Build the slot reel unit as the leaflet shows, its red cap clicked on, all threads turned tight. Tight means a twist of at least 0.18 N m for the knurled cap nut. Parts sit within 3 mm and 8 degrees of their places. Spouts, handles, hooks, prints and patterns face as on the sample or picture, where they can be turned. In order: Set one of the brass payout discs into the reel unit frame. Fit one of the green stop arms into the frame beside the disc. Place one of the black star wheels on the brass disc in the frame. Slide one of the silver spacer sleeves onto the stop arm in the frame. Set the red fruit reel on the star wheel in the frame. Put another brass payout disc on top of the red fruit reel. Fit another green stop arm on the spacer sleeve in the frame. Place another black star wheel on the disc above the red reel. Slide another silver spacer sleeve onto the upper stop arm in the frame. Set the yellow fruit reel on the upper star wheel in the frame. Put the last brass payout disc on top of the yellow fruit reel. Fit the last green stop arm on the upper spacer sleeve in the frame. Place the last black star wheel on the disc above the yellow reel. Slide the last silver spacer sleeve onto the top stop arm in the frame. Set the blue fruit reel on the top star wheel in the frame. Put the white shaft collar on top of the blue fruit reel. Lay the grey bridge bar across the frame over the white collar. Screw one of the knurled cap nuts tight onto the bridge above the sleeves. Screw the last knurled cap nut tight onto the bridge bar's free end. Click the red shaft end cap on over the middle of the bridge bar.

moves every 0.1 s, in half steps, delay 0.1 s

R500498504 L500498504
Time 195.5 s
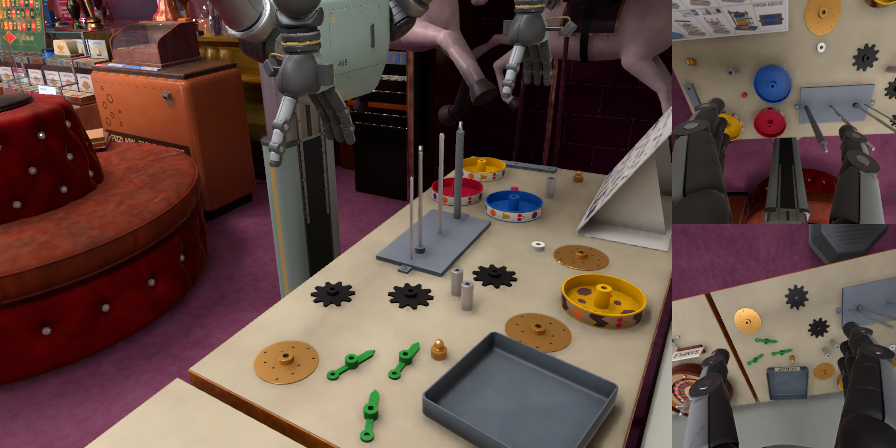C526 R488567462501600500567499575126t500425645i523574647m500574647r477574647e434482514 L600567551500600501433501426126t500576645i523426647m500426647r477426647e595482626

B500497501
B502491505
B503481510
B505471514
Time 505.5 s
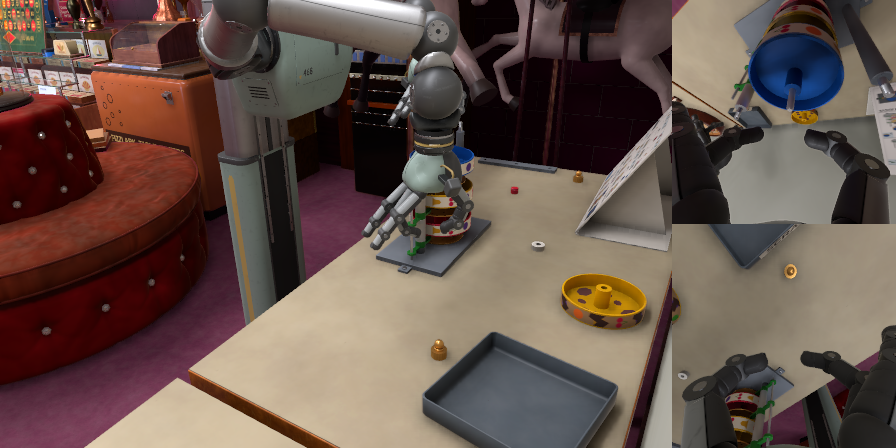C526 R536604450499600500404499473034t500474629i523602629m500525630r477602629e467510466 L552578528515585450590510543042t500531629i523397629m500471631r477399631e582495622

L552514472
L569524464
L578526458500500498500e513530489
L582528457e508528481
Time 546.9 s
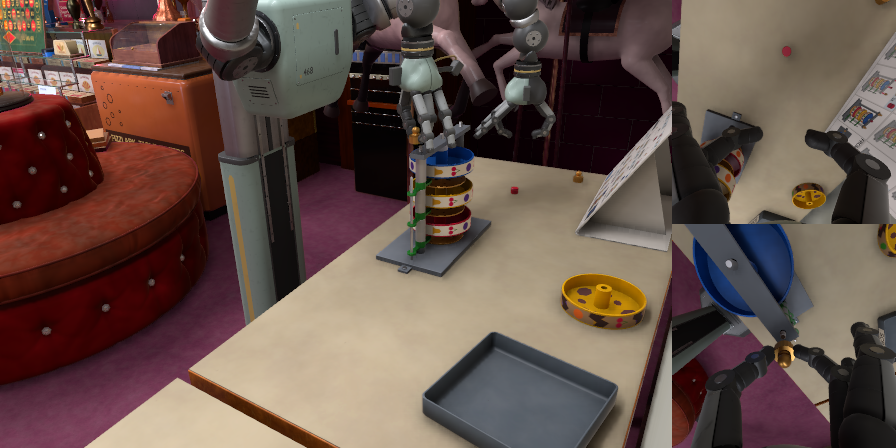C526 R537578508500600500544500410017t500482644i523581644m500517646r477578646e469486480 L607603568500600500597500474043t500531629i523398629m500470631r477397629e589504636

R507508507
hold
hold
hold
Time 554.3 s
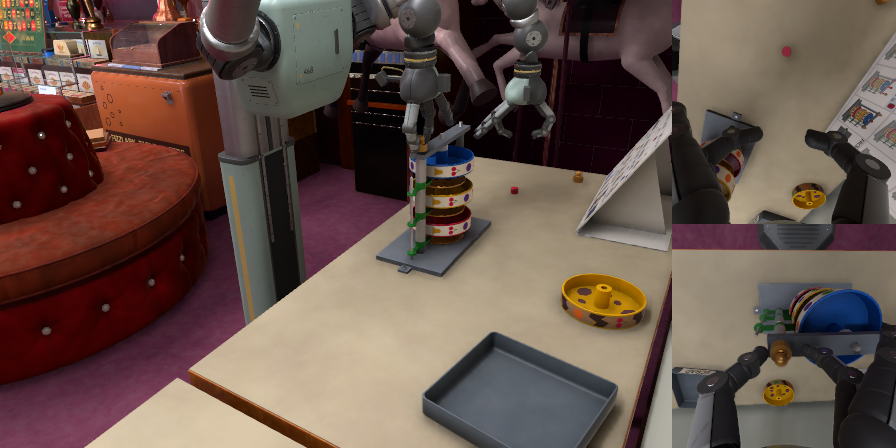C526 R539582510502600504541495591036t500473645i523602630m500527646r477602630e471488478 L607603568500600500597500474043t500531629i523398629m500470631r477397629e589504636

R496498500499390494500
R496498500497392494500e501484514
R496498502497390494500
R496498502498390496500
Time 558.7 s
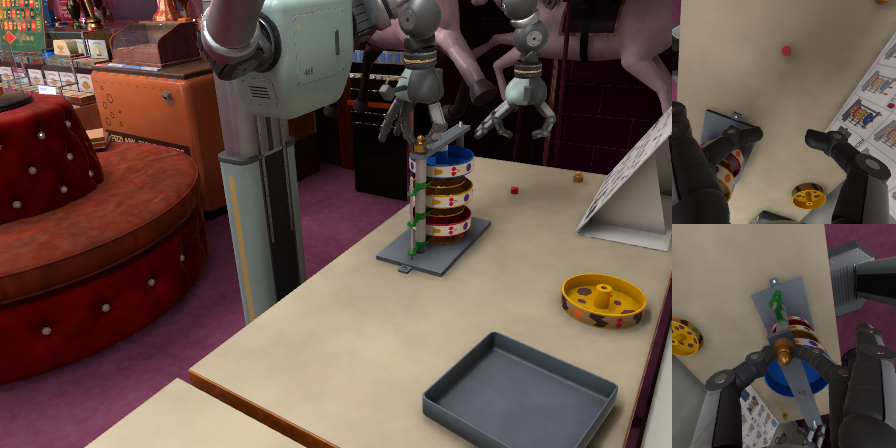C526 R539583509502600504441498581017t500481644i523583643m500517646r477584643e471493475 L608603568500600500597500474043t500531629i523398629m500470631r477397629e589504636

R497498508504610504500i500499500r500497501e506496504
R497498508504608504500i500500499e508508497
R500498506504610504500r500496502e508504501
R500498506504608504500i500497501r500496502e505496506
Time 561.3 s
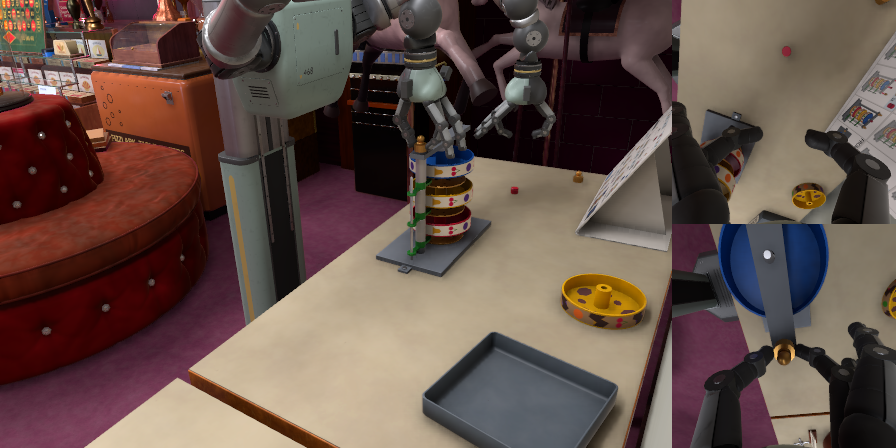C526 R539582509502600504578501438022t500480645i523578645m500519647r477577645e474504471 L607603568500600500597500474043t500531629i523398629m500470631r477397629e589504636

R501498506498452498500t500497499m500502499e501466516
R500498504498412496500t500492500i500509495m500508500r500509495e489432531
R498496502499394494500t500491500i500517491r500517491e490442527
R498496502499390494500t500494500i500515491m500505500
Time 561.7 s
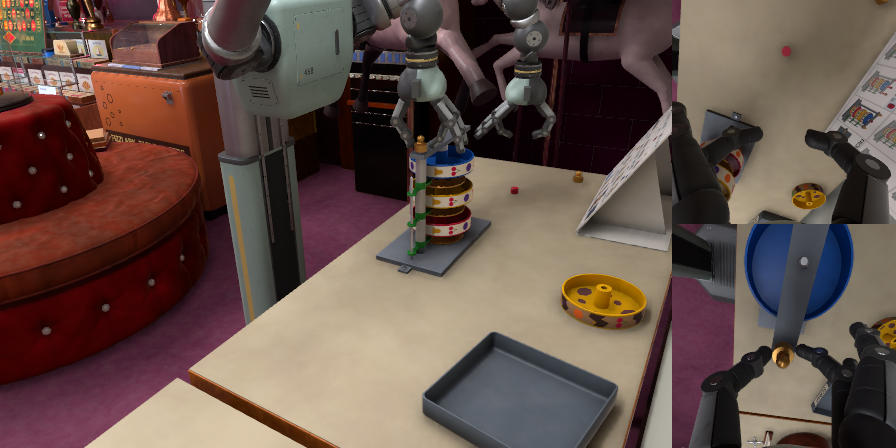C526 R539582510502600504598499478030t500476644i523582643m500523646r477581643e473497474 L608603568500600500597500474043t500531629i523398629m500470631r477397629e589504636

R498498502498390496500t500498500i500513492r500512492e501484510
R498500500498392496500i500510492r500510492
R498498500496390496500r500508493
R496498502496390496500r500506495e499486510
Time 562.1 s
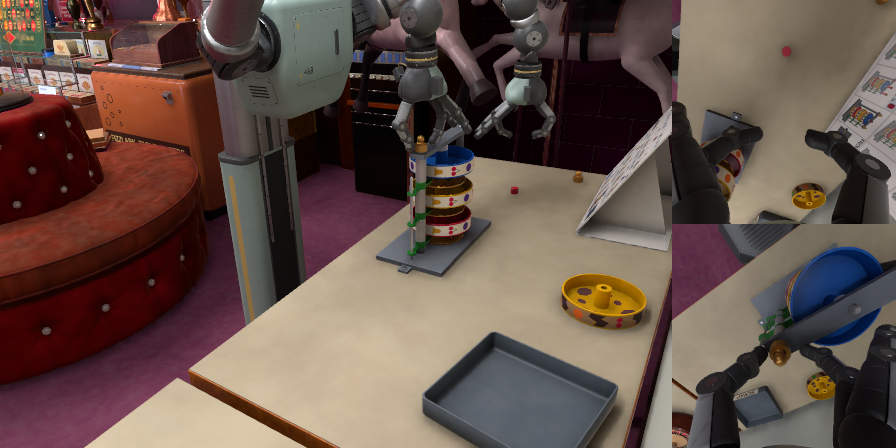C526 R539582510502600504582496557036t500472645i523599632m500526646r477598633e472492477 L608603568500600500597500474043t500531629i523398629m500470631r477397629e589504636

R496498504499390494500i500504496
R496498502498392496500i500504496
R496498500498390496500
R498500500498392496500
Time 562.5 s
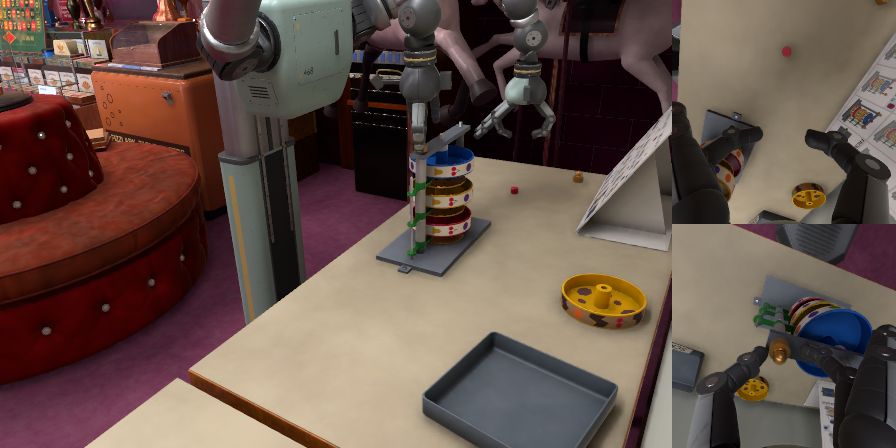C526 R539582510502600504511496599036t500472645i523599633m500526646r477602629e471489478 L607603568500600500597500474043t500531629i523398629m500470631r477397629e589504636

R498500500496392496500
R498498502497392494500e501482512
R496498502499390494500
R496498500498390496500
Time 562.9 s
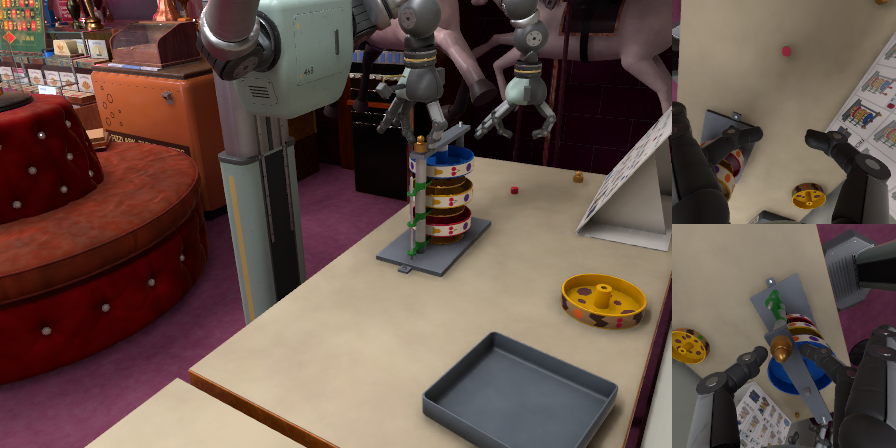C526 R539582510503600504435499576036t500472645i523598633m500526646r477602629e470486480 L608603568500600500597500474043t500531629i523398629m500470631r477397629e589504636

R498498498496388496500e503484516
R500498500496390496500
R498498500496390496500e504498502
R498498500498392496500
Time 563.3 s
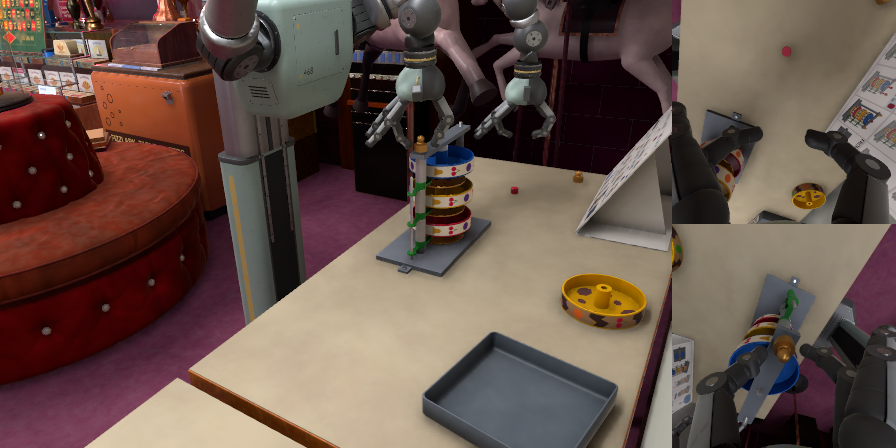C526 R539582510502600503400502502036t500472645i523598633m500526646r477602629e470482483 L608603568500600500597500474043t500531629i523398629m500470631r477397629e589504636

R498500500498390496500
R498498500499390494500e502506496
R498498500499390494500
R498498500496390496500
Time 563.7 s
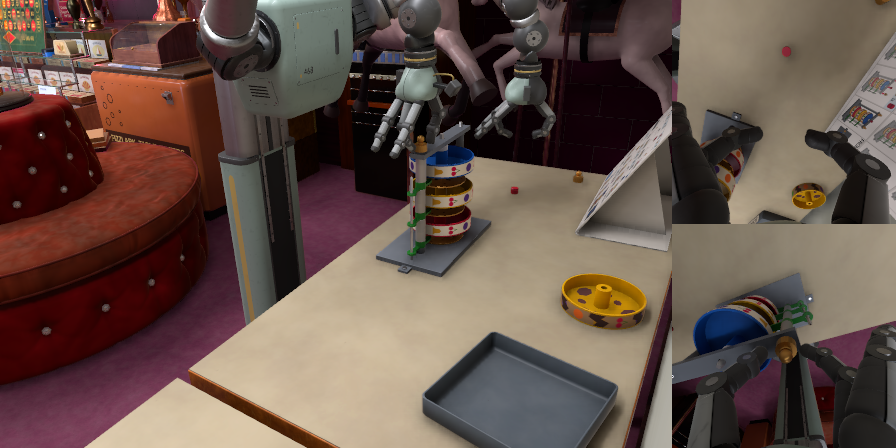C526 R539582510502600504432505427036t500472645i523598633m500526646r477602629e470482483 L608603568500600500597500474043t500531629i523398629m500470631r477397629e589504636

R500498500496390496500e507496507
R500498502498392496500e507512493
R500500502498390496500
R500500500496396496500
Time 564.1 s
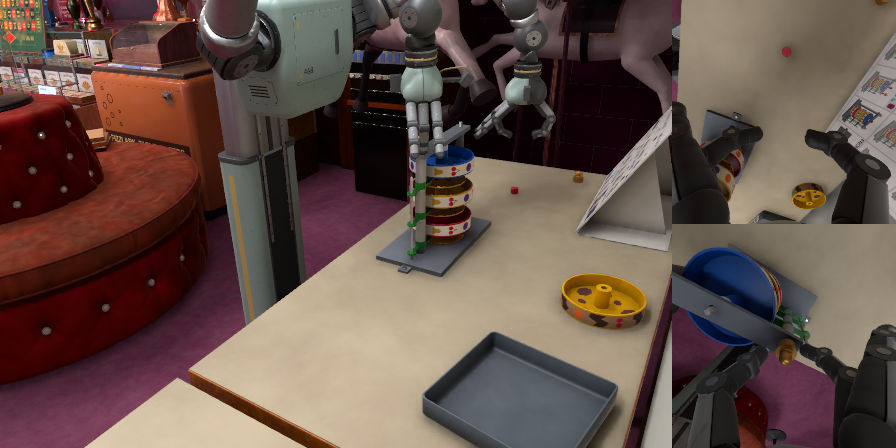C526 R539582510502600504508504400036t500472645i523598633m500526646r477602629e470483483 L608603568500600500597500474043t500531629i523398629m500470631r477397629e589504636

R498498502498434496500
hold
hold
R498498500
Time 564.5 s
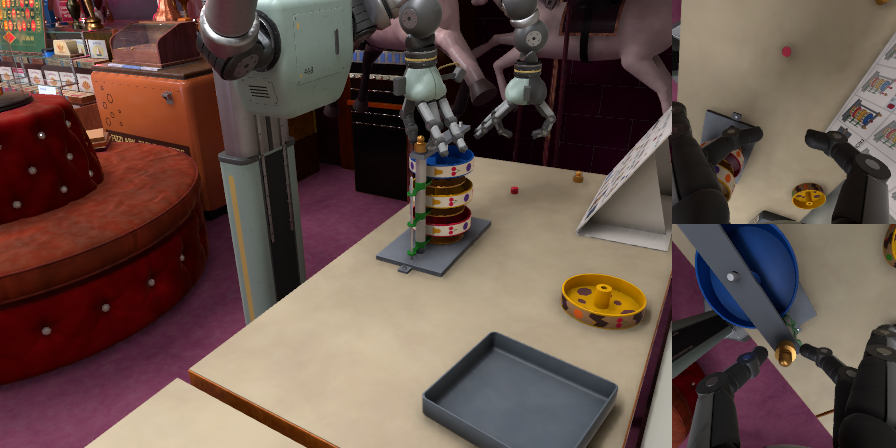C526 R539582510502600504546502411036t500472645i523598633m500526646r477602629e470481484 L607603568500600500597500474043t500531629i523398629m500470631r477397629e589504636

hold
hold
R498500500498504500500t500503500m500497500
R496502498498506500500t500504500m500496500
Rt500504500m500496500
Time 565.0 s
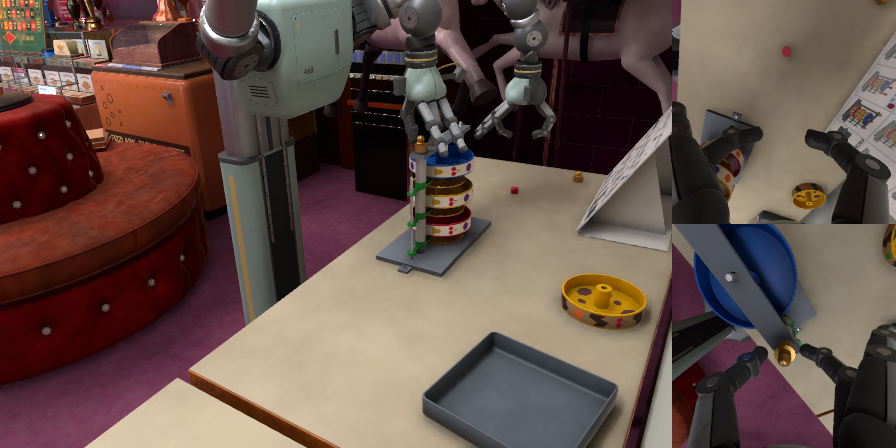C526 R539582510503600503545502410036t500472645i523598633m500526646r477602629e470481484 L608603568500600500597500474043t500531629i523398629m500470631r477397629e589504636

R496500500500502500500t500504500m500496500
Rt500504500m500496500
R498498502500508500500t500504500m500496500
R498498502502546502500t500504500m500496500
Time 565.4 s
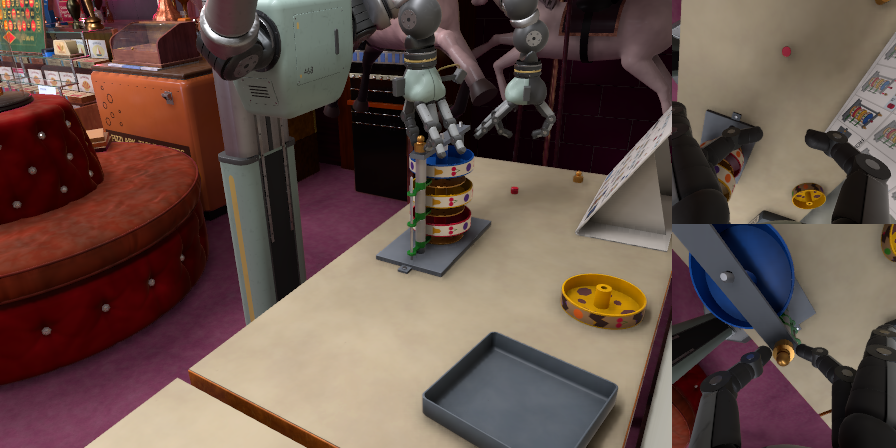C526 R539583509502600503543502410026t500477644i523598633m500521646r477602629e470482483 L607603568500600500597500474043t500531629i523398629m500470631r477397629e589504636

R498500500502588504500t500504500m500496500
R496500500502604504500t500504500m500501500
R496498502502606502500t500503499i500504497m500495498
R496500502502608504500t500510496i500501499m500484493r500496503e503516490
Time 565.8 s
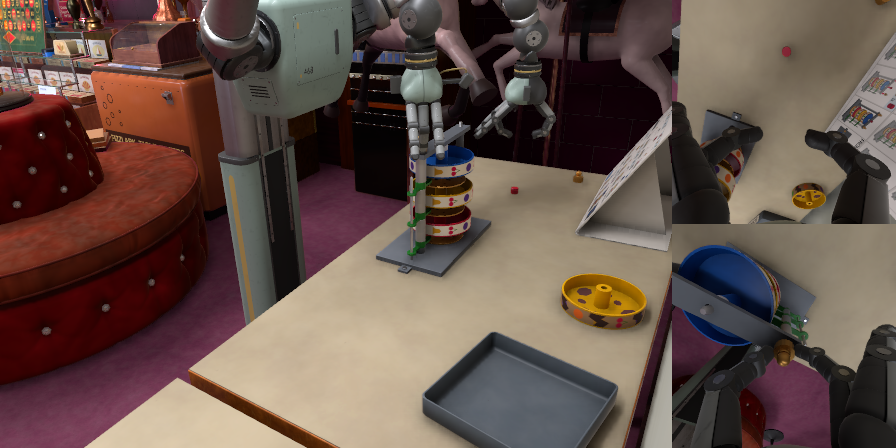C526 R539583509502600503489503401021t500480645i523598633m500519647r477602629e470485481 L608603568500600500597500474043t500531629i523398629m500470631r477397629e589504636

R496500502502612504500t500516493i500498502m500473488r500494505
R496498502502610504500t500517493i500493505m500472487r500494505
R496498504504610504500t500517493r500494505e505516488
R496498504504608502500i500494505r500494505
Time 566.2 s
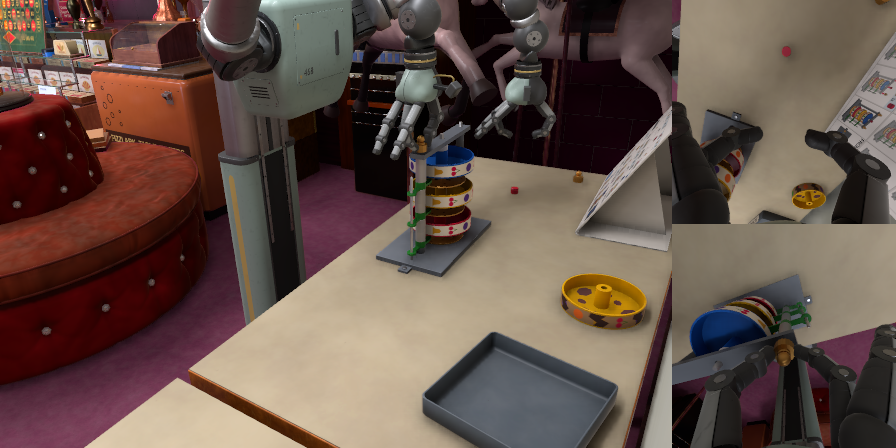C526 R539583509502600503419503442018t500481644i523597634m500517646r477597633e470489478 L608603568500600500597500474043t500531629i523398629m500470631r477397629e589504636

R496498504502608504500i500493504m500474488r500493505
R496498506502608504500i500493504r500493504e508514495
R498498506502610504500i500493504r500493504
R498498506502610504500i500493504r500493504
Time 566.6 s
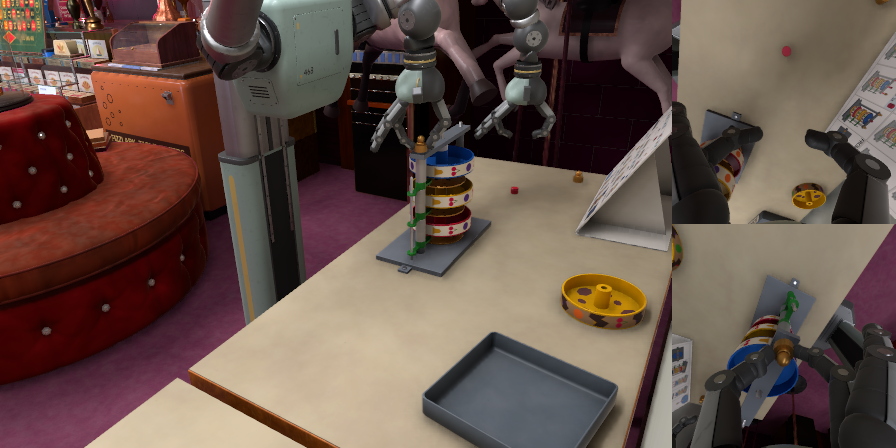C526 R538583509502600503402502520017t500481644i523588640m500516646r477590639e471492476 L608603568500600500597500474043t500531629i523398629m500470631r477397629e589504636

R498498506502608504500i500493504r500493504e506496504
R498498506504608504500i500494503r500493504e503488508
R499498508504610504500
R500498506504610504500i500497501r500496502e508508499
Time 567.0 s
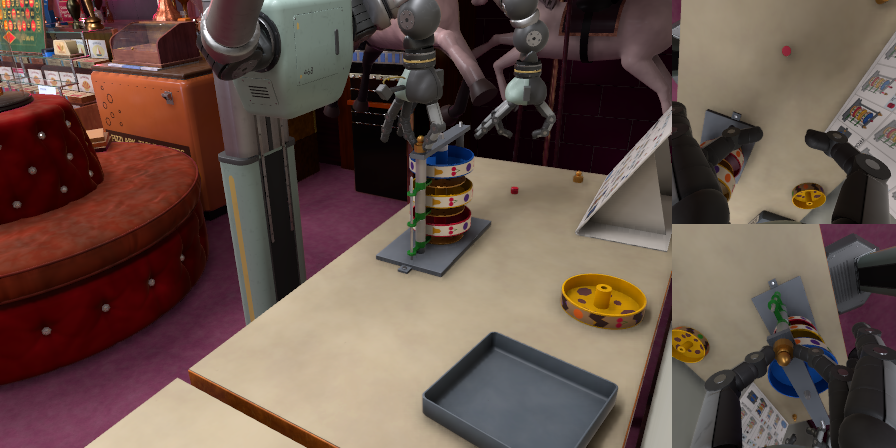C526 R538583509502600503449499586017t500481644i523581644m500516646r477582643e471492476 L607603568500600500597500474043t500531629i523398629m500470631r477397629e589504636

R500498506502608504500e503494506
R500498506502608504500
R500498506502610502500e506508497
R502498504504608502500e504494504
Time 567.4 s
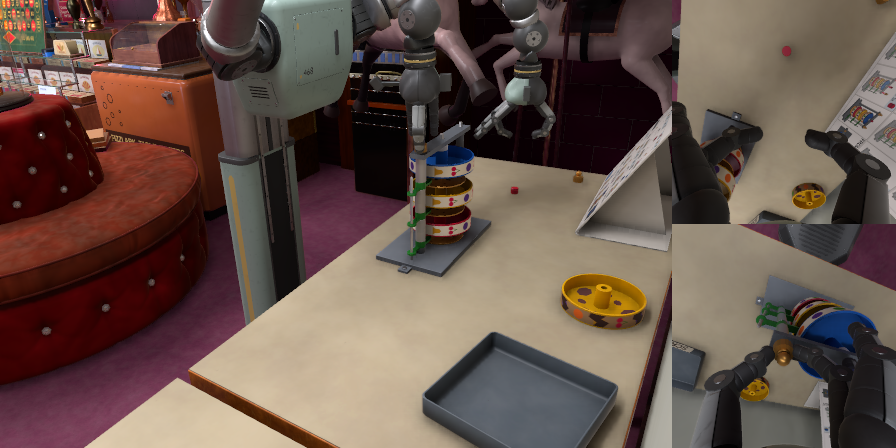C526 R538583509502600503530497595017t500481644i523578645m500516646r477578645e472493476 L607603568500600500597500474043t500531629i523398629m500470631r477397629e589504636

R502498504504610502500e503494506
R502496504502610502500
R502496504504608502500e504508496
R502498502504610502500e502494504
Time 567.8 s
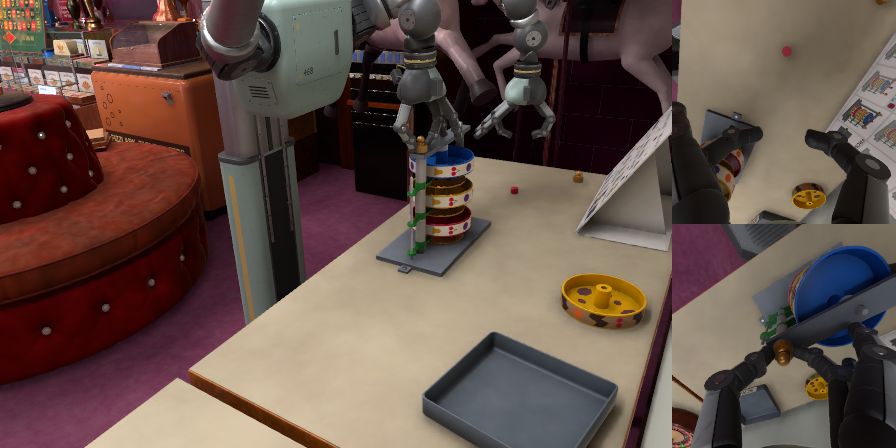C526 R539583509502600502590497543017t500481644i523578645m500516646r477578645e472493476 L607603568500600500597500474043t500531629i523398629m500470631r477397629e589504636

R500496502502604502500
R500496502502576502500
R500498502502548500500e504506498
R500496502500534500500
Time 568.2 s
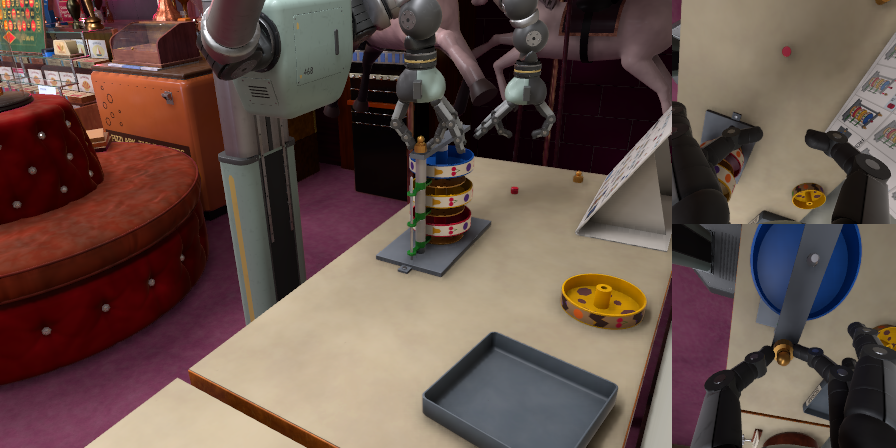C526 R539583509502600503596499472017t500481644i523578645m500516646r477578645e472493476 L607603568500600500597500474043t500531629i523398629m500470631r477397629e589504636

R500496502500530500500
R500498502500530500500
R500498504500530500500e509526489
R500496502502526502500e519572469
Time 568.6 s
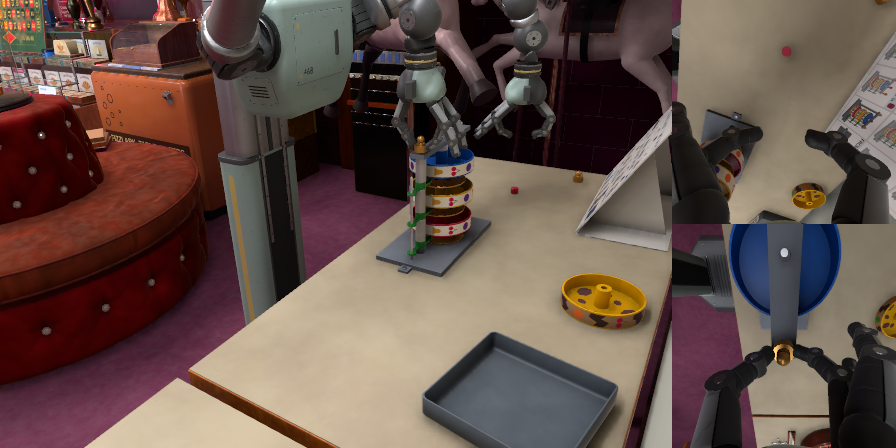C526 R539583509502600503586500449017t500481644i523578645m500516646r477578645e472494475 L607603568500600500597500474043t500531629i523398629m500470631r477397629e589504636

R500496498502516502500e516570471
hold
R498496500
hold
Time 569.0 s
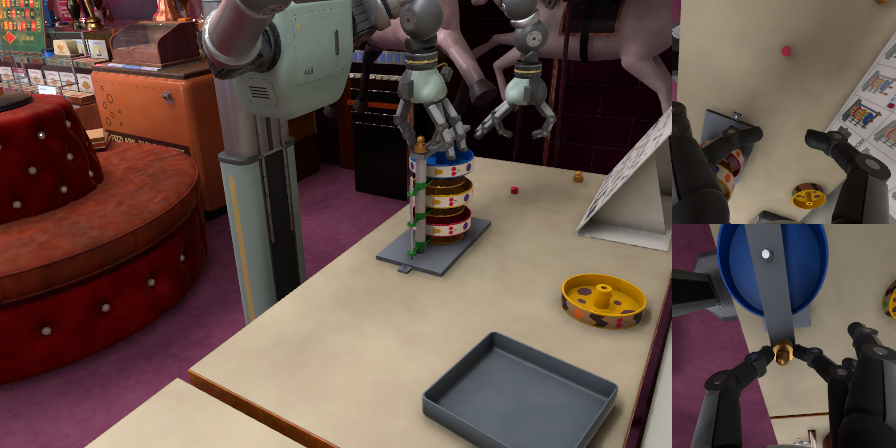C526 R539583509502600504578501438017t500480644i523578645m500516646r477578645e474505471 L608603568500600500597500474043t500531629i523398629m500470631r477397629e589504636

R498496500500500500500
hold
Rt500511496m500486494
Rt500501500m500499500
R498494500t500499500m500501500
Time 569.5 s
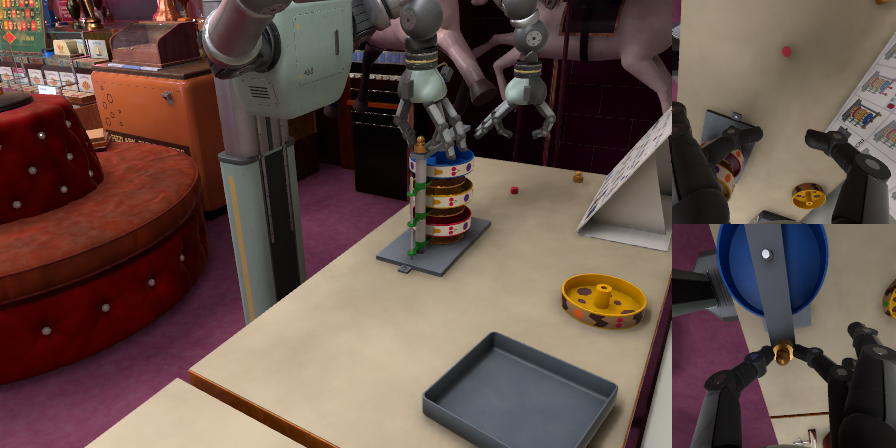C526 R539583509502600504578501438018t500480644i523578645m500516646r477578645e474505471 L608603568500600500597500474043t500531629i523398629m500470631r477397629e589504636

hold
Rt500500499m500500499
Rt500500499m500501499
Rt500496500m500504500
Rt500493500i500512494m500508501r500512494
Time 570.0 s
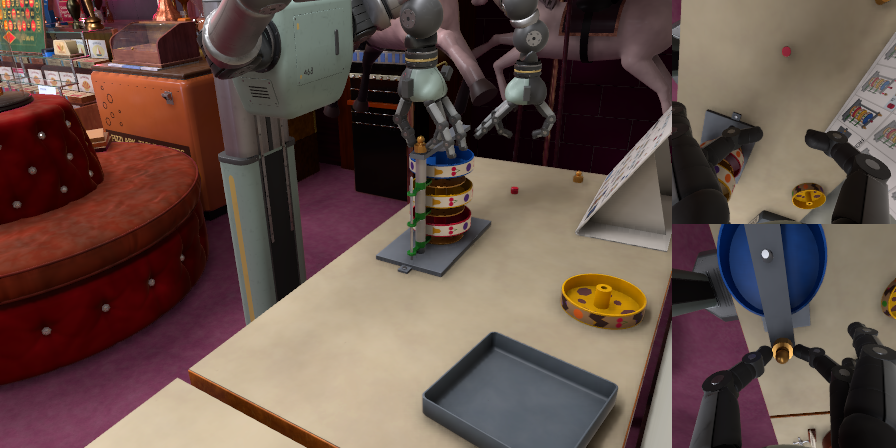C526 R539582509502600504578501438023t500478645i523578645m500518646r477578645e474504471 L608603568500600500597500474043t500531629i523398629m500470631r477397629e589504636

Rt500493500i500517491r500518489
Rt500496500i500517490r500517489
Rt500499500i500512492r500513490
Rt500504500i500509492m500496500r500510492
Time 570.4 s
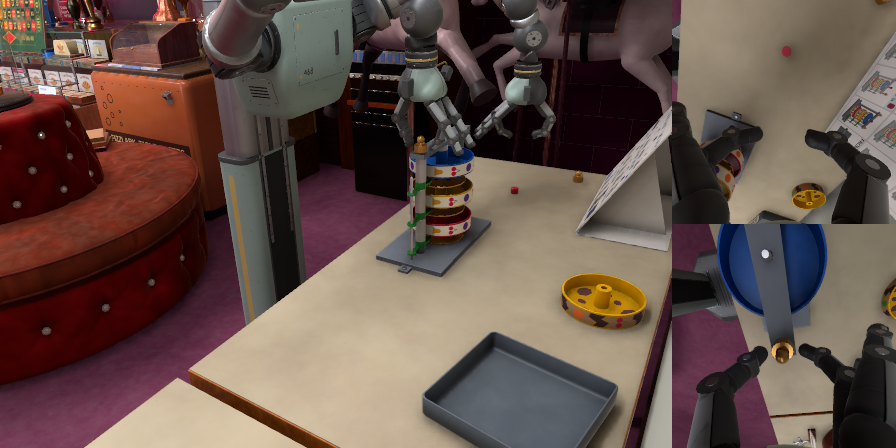C526 R539582509502600504578501438036t500472645i523595636m500525647r477595636e474504471 L607603568500600500597500474043t500531629i523398629m500470631r477397629e589504636

Rm500494500
Rt500505500
Rt500504500m500494500
Rt500504500m500494500
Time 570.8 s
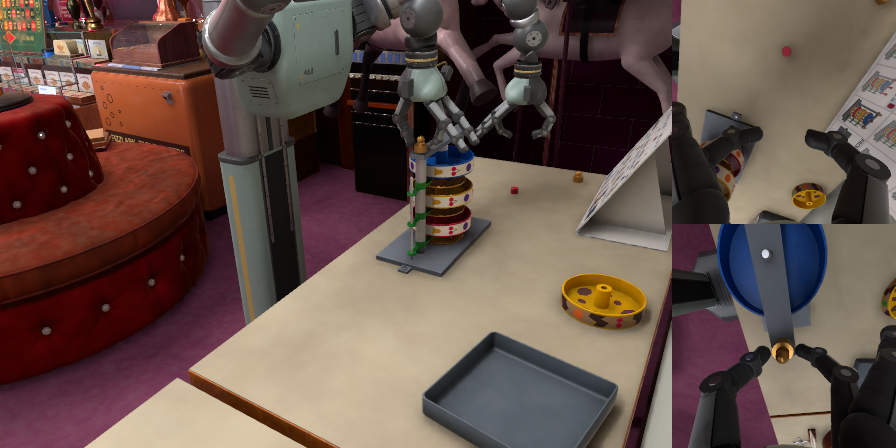C526 R539582509502600504578501438027t500476645i523602629m500520647r477602629e474504471 L607603568500600500597500474043t500531629i523398629m500470631r477397629e589504636

Rt500504500m500494500
Rt500504500m500494499
Rt500498500m500506499
R498498502t500493500m500511499
R498496502t500492500m500513499
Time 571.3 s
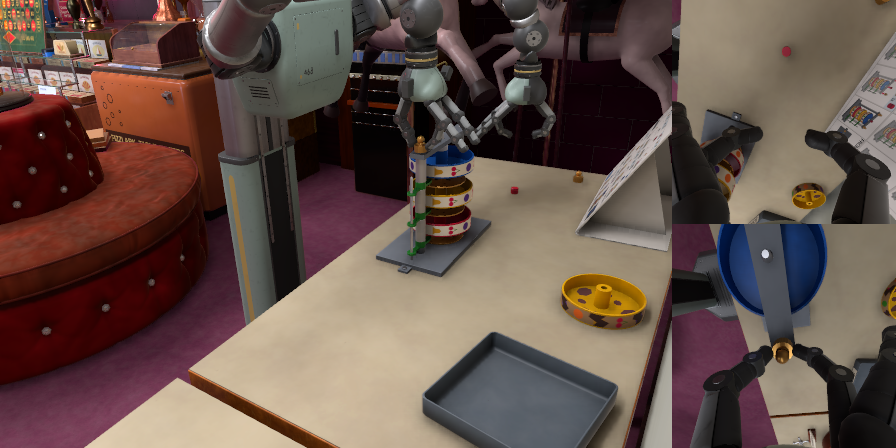C526 R539582509502600504578501438021t500478645i523602629m500517647r477603629e474504471 L608603568500600500597500474043t500531629i523398629m500470631r477397629e589504636

Rt500494500m500507500
Rt500498500m500502500
R500502502500500498500m500499500
R500506504500480498500e500490504
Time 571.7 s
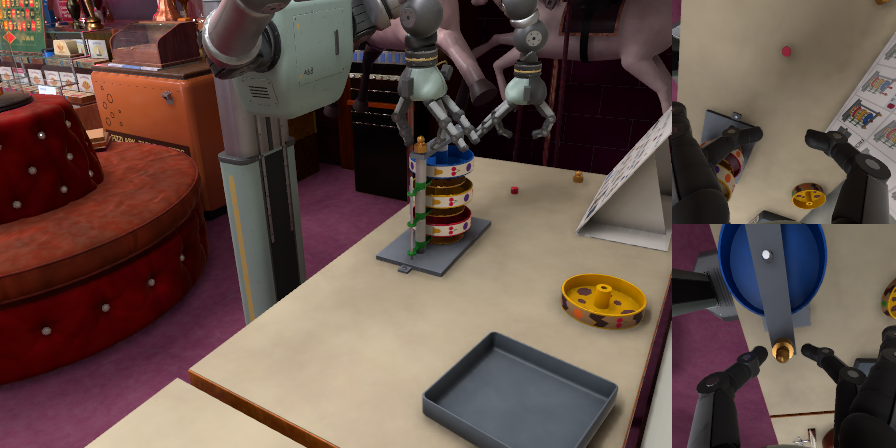C526 R539582509502600504578501438039t500471645i523602629m500528646r477603629e474504471 L608603568500600500597500474043t500531629i523398629m500470631r477397629e589504636

R498502506498436496500m500499500e492452519
R498498504499402494500e490434529
R498496504498394496500
R498498502496392496500e499480512
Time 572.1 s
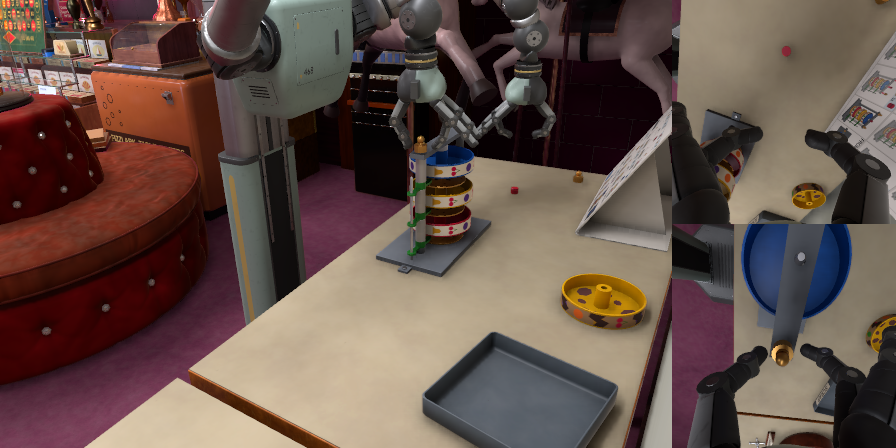C526 R539583509503600504597498476038t500471645i523602629m500527646r477603629e472496474 L608603568500600500597500474043t500531629i523398629m500470631r477397629e589504636

R498500500499392494500
R498498502498390496500e499484510
R498498502496390496500
R496498504496390496500
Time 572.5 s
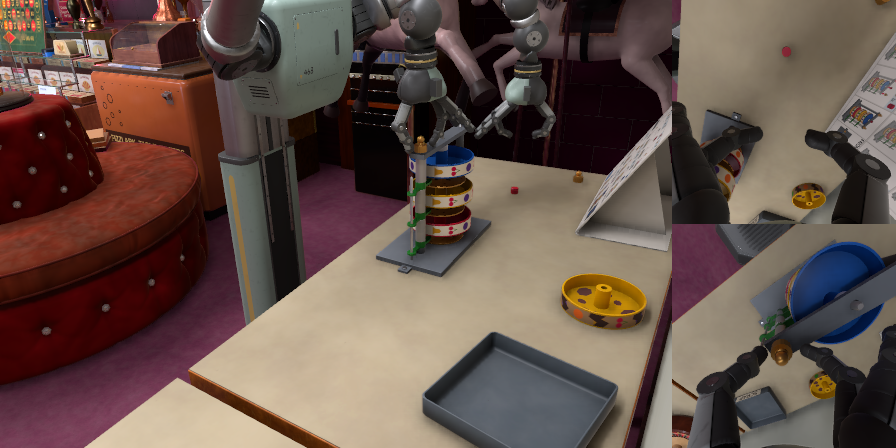C526 R539583510503600504583496555037t500471645i523602629m500527646r477603629e471492476 L608603568500600500597500474043t500531629i523398629m500470631r477397629e589504636

R496498502498392496500
R498498500498392496500
R498498500497392494500
R496498502497390494500e499486510
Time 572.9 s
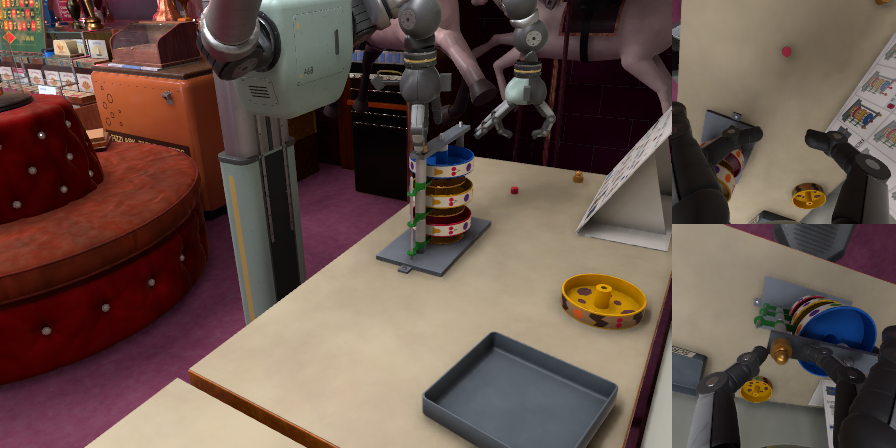C526 R539582510502600504516496599037t500471645i523602629m500527646r477603629e471490478 L607603568500600500597500474043t500531629i523398629m500470631r477397629e589504636

R496498502498392496500
R498498500498392496500
R498498500496390496500e501484514
R498498500496390496500
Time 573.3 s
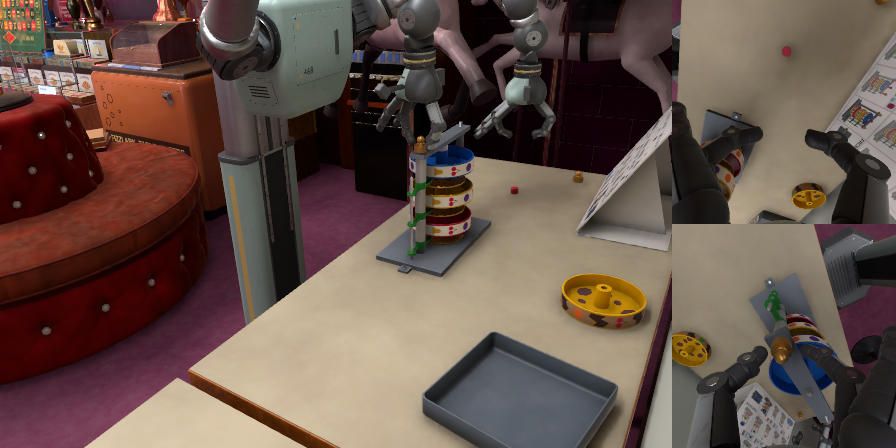C526 R538582510503600504437498577037t500471645i523602629m500527646r477603629e470487479 L607603568500600500597500474043t500531629i523398629m500470631r477397629e589504636

R498498500496390496500e501482514
R498500500497392494500
R498500500497392494500e502502498
R498498500498390496500
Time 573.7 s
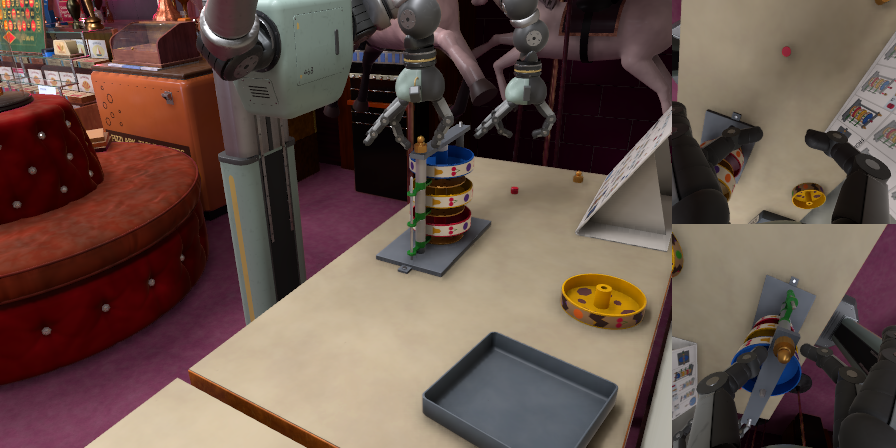C526 R539583509503600504400503505037t500471645i523602629m500527646r477603629e469483482 L608603568500600500597500474043t500531629i523398629m500470631r477397629e589504636

R498498500498390496500
R498498500496392496500e504504498
R498498500496390496500
R500500500496390496500
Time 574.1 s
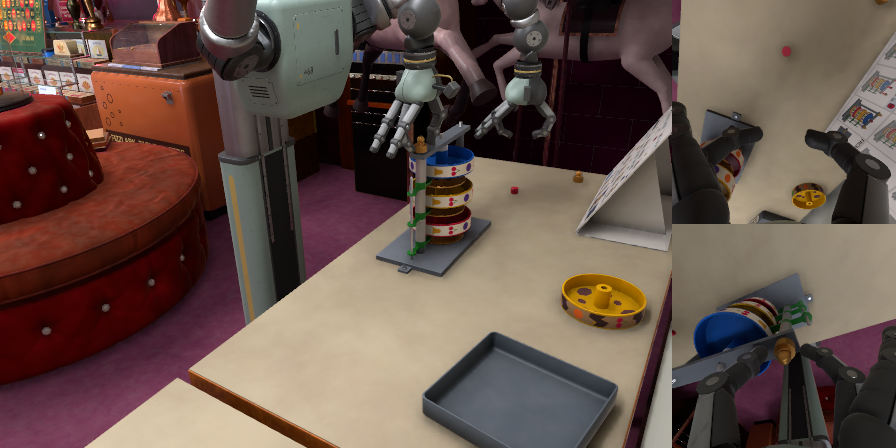C526 R539582509503600504429505429037t500471645i523602629m500527646r477603629e469483482 L608603568500600500597500474043t500531629i523398629m500470631r477397629e589504636

R500498500497392494500e505496506
R498498502496390496500e505512492
R498498502498390496500
R500500502498412496500
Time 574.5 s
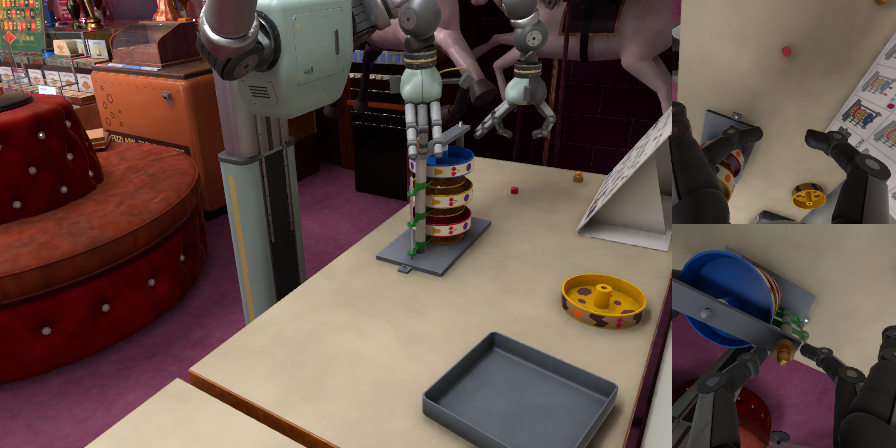C526 R539582509503600503505503400037t500471645i523602629m500527646r477603629e470483482 L607603568500600500597500474043t500531629i523398629m500470631r477397629e589504636

R500498500498456498500
R498498502
hold
R498498502500500500500
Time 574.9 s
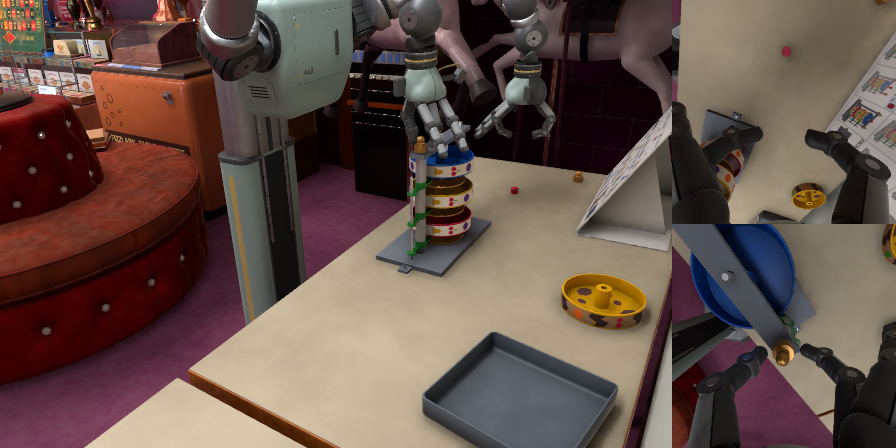C526 R539582509503600504544502410037t500471645i523602629m500527646r477603629e470482483 L607603568500600500597500474043t500531629i523398629m500470631r477397629e589504636

hold
hold
R496500502500504500500t500503500m500497500
R496502502500508500500t500505500m500496500
Rt500505500m500496500
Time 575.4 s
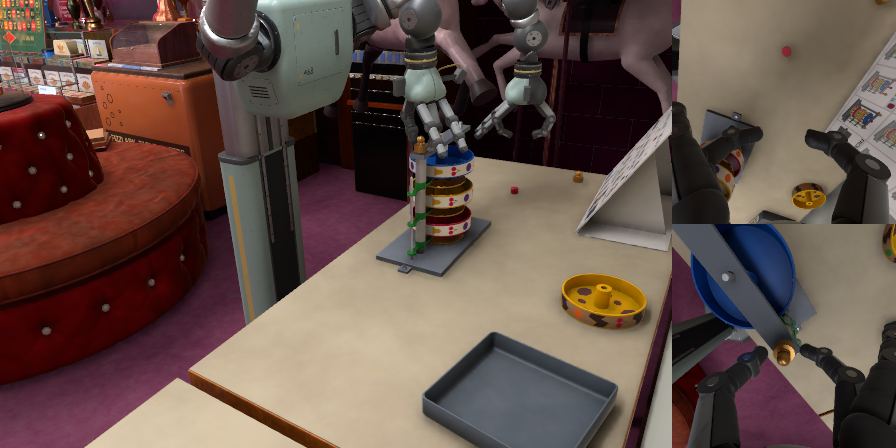C526 R539583509502600504543502410035t500473645i523602629m500525646r477603629e470482483 L608603568500600500597500474043t500531629i523398629m500470631r477397629e589504636

Rt500505500m500496500
Rt500505500m500496500
R498498502500508500500t500505500m500496500
R498498502502546500500t500505500m500496500
